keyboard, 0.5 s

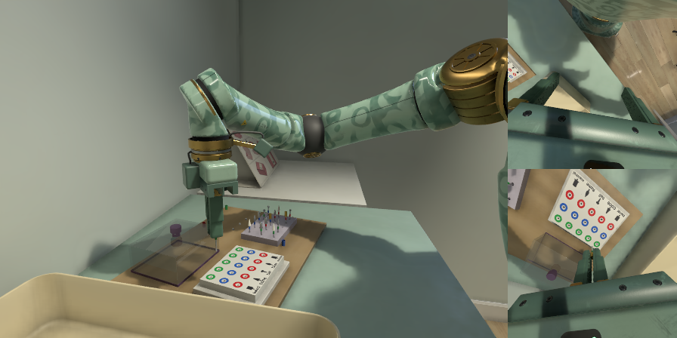R -66 217 474, 1 100 0, 40 0 -92, 5. L 273 16 189, 0 100 0, 40 0 -92, 110. Base. Camera 335, 0 24 97, 100 0 0

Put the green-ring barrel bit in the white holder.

R> a5 f26 s8 x5
